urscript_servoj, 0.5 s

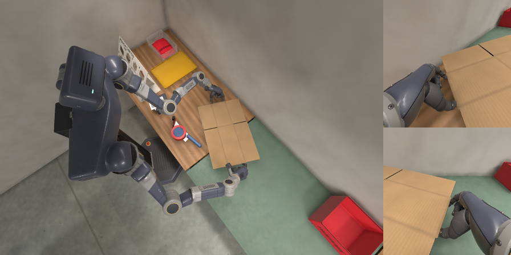R joints 55 51 -78 53 90 -42 -13, 609 -288 117, 1 49 -87, 100 -1 0, 43, tips 15 7 124, 15 87 125, 6 43 74, -10 40 66, -21 39 60. L joints -25 44 75 63 3 -68 -39, 610 183 114, 0 -50 -87, -100 -1 0, 42, tips 13 -8 124, 15 -87 126, 6 -43 74, -10 -40 66, -21 -39 59. Torso joints 701. Base. Camera 345 -384 1266, 3 34 -94, 98 -21 -4
servoj([0.9633, 0.8982, -1.3543, 0.9184, 1.5767, -0.7288, -0.2220]) # right
rq_move(140) # right
set_thumb([0.015, 0.007, 0.124]) # right
set_index([0.015, 0.087, 0.125]) # right
set_middle([0.006, 0.043, 0.074]) # right
set_ring([-0.010, 0.040, 0.066]) # right
set_little([-0.021, 0.039, 0.060]) # right
servoj([-0.4299, 0.7758, 1.3087, 1.0999, 0.0516, -1.1929, -0.6770]) # left
rq_move(143) # left
set_thumb([0.013, -0.008, 0.124]) # left
set_index([0.015, -0.087, 0.126]) # left
set_middle([0.006, -0.043, 0.074]) # left
set_ring([-0.010, -0.040, 0.066]) # left
set_little([-0.021, -0.039, 0.059]) # left
set_torso([0.701])
set_base([0.000, 0.000, 0.0000])

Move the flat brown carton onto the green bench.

servoj([0.9575, 0.8972, -1.3553, 0.9200, 1.5786, -0.7290, -0.2231]) # right
rq_move(139) # right
set_thumb([0.018, 0.007, 0.125]) # right
set_index([0.016, 0.087, 0.126]) # right
servoj([-0.4385, 0.7768, 1.3095, 1.0977, 0.0562, -1.1927, -0.6724]) # left
rq_move(147) # left
set_thumb([0.019, -0.010, 0.125]) # left
set_index([0.016, -0.086, 0.126]) # left
set_ring([-0.010, -0.041, 0.065]) # left
set_base([-0.003, -0.018, 0.0121])
